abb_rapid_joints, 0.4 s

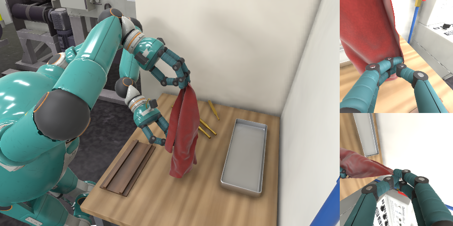R joints 154 62 -79 106 -107 110 -91, 539 -165 1251, 77 -36 -53, 48 -22 85, 0, tips 0 -2 144, 12 2 147, -12 -6 143. L joints 141 43 -96 116 -139 42 1, 499 -171 1032, 56 -68 -48, -77 -64 0, 0, tips 0 -4 142, 12 5 143, -12 -2 146. Torso joints 384. Base. Camera 472 -739 1583, 5 80 -60, 100 -5 1
T_ROB_R: MoveAbsJ [153.8,62.2,-78.7,106.2,-106.7,110.4,-90.6], vmax, fine, tool0;
T_ROB_R: g_MoveTo 0.0;
T_ROB_R: Set_thumb [0.0,-1.7,143.7];
T_ROB_R: Set_index [11.5,1.7,146.5];
T_ROB_R: Set_middle [-11.5,-5.9,142.6];
T_ROB_L: MoveAbsJ [141.2,42.8,-96.3,116.5,-138.8,42.3,0.5], vmax, fine, tool0;
T_ROB_L: g_MoveTo 0.0;
T_ROB_L: Set_thumb [0.0,-4.0,142.4];
T_ROB_L: Set_index [11.5,4.6,143.0];
T_ROB_L: Set_middle [-11.5,-1.6,145.7];
Set_torso [383.8];
Set_base [0.0,0.0,0.0];

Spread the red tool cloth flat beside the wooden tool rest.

T_ROB_R: Set_thumb [0.0,18.2,131.3];
T_ROB_R: Set_index [11.5,-17.7,135.7];
T_ROB_R: Set_middle [-11.5,-16.0,136.4];
T_ROB_L: g_MoveTo 0.6;
T_ROB_L: Set_thumb [0.0,-20.9,131.3];
T_ROB_L: Set_index [11.5,14.2,137.4];
T_ROB_L: Set_middle [-11.5,15.1,136.9];
Set_base [0.1,0.1,0.0];
